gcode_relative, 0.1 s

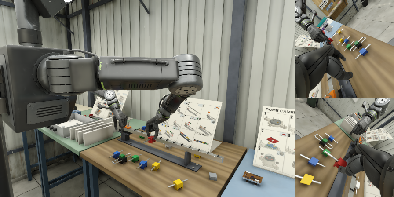R 481 -155 127, -1 0 -100, 0 100 0, 9, tips 13 25 104, 14 56 105, 6 37 53, -9 36 47, -18 35 43. L 457 68 118, 0 1 -100, 8 100 1, 25, tips 12 -13 104, 12 -66 105, 6 -36 62, -8 -34 55, -18 -33 50. Base. Camera -132 -663 454, 74 65 -17, 66 -75 -1

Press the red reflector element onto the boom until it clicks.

T1 G91 G1 X10.4 Y26.0 Z3.2 A0.0 B0.0 C0.0 S0.0
T2 G91 G1 X-14.5 Y-21.1 Z-7.0 A0.2 B0.0 C1.1 S25.5
